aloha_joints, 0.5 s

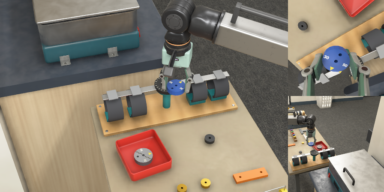R joints 35 99 192 194 0 -99 84, 735 -478 156, 0 0 -100, 88 -48 0, 50. Torso joints 560. Camera 1038 400 975, -17 -71 -68, -97 25 -2
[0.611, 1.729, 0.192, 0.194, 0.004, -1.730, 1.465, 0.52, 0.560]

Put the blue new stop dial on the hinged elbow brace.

[0.672, 1.718, 0.214, 0.217, 0.005, -1.721, 1.942, 0.44, 0.560]
